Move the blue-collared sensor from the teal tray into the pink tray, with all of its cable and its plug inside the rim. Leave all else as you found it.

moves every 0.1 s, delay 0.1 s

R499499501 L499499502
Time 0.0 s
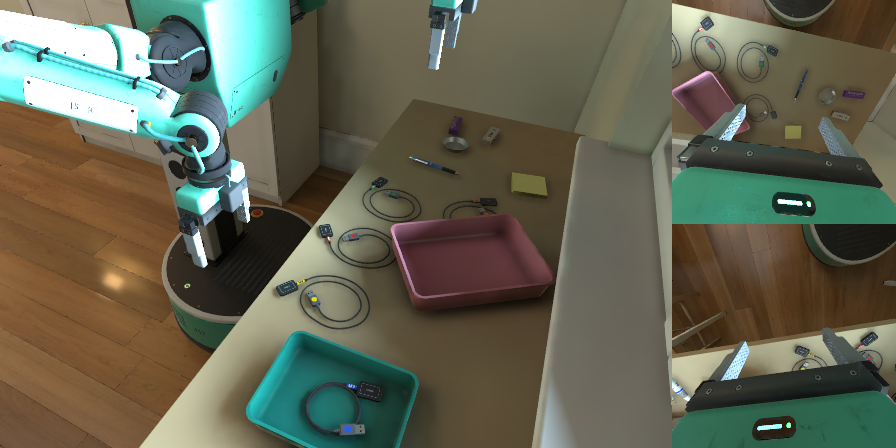C541 R454629387500600500544500590110e365546390 L552583469500600501544500590110e552541561

R500499500
R501498496500502499500e500505497 L500499501
R502498489499505498500e498511496
R503497481499508497500e496519494
R505497474499511496500e495525492
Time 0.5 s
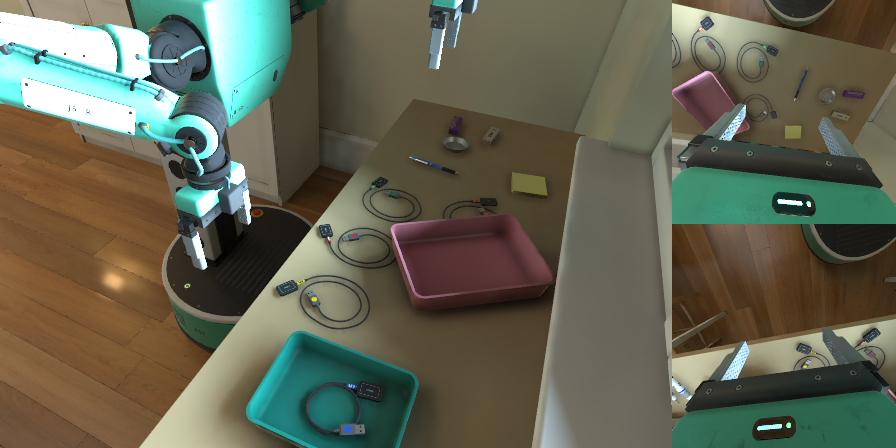C541 R454629384502600499548500588110e364549389 L552583469499600501544500590110e552541561

R507497466499514496500e494530490
R507499461499517495500e498538488
R508501457499520495500e500542487
R509502455500521496500e506545485
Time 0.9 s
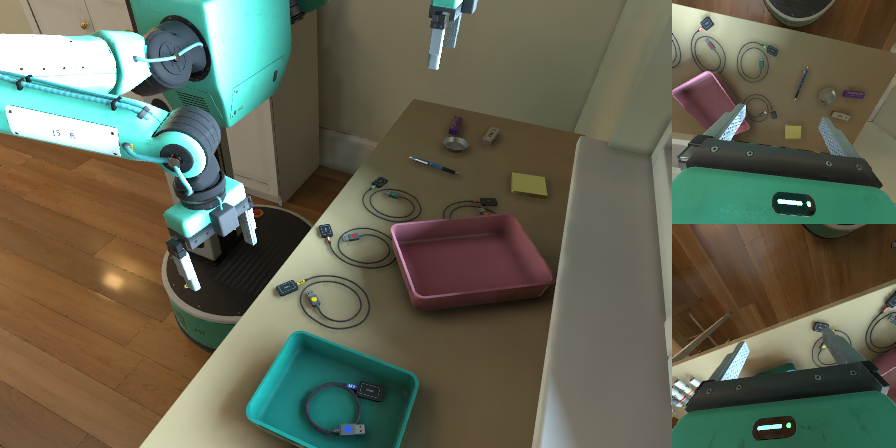C541 R457628369508600498566496575110e362563385 L552583469499600501544500590110e552541561

R510505454501522497500e511548484
R513507456501522497500e516548484
R516509458502523498500e524547484
R520510461503522499500e530546484
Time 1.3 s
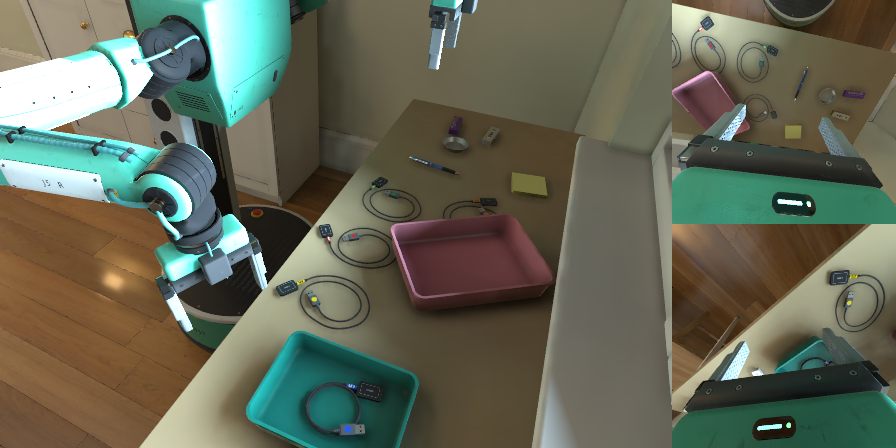C541 R461631352511599497584492554110e365577380 L552583469500600501544500590110e552541561

R523510466503521500500e537541484
R526508471502520502500e542533486
R528504476502519503500e545526488
R530501481502517503500e546520490 L499499502
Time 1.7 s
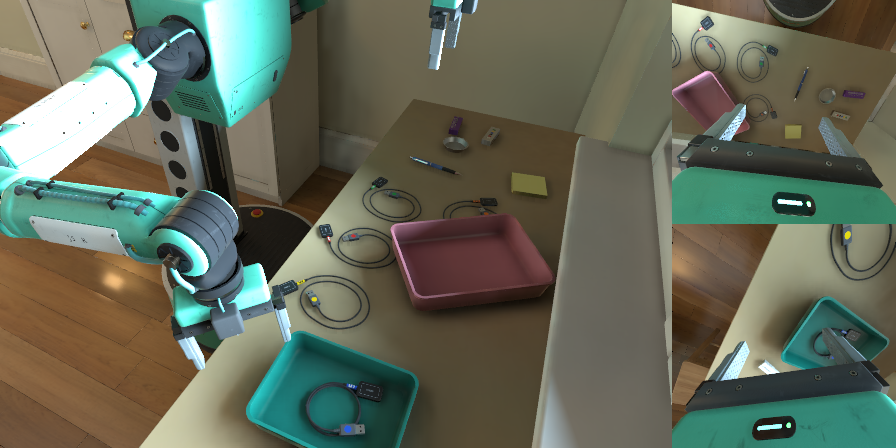C541 R471635335510600499597490522110e384596373 L552583469500600501544500590110e552541561

R529498485501515504500e546513492
R528495488500513504500e544508494
R525493492500511504500e540504496
R522492495500510503500e536502497
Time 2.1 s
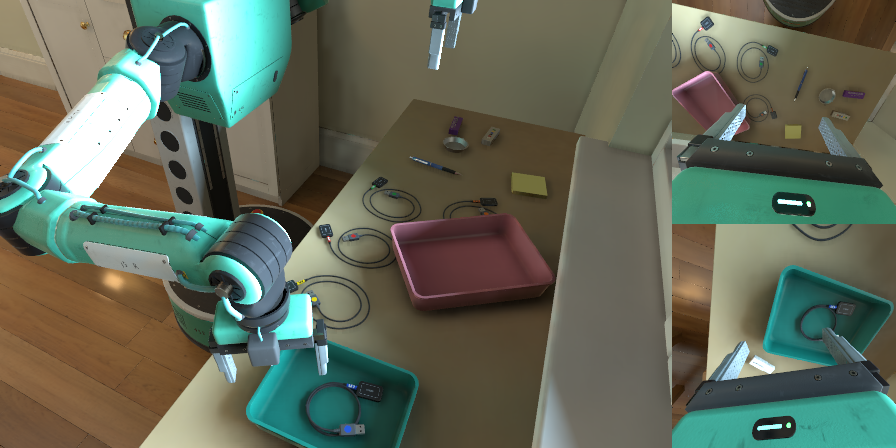C541 R483635329505600501600495501110e401599370 L552583469500600501544500590110e552541561

R517492497499508503500e530500498
R512493498499505502500e522499499
R507494499499503501500
R503496500
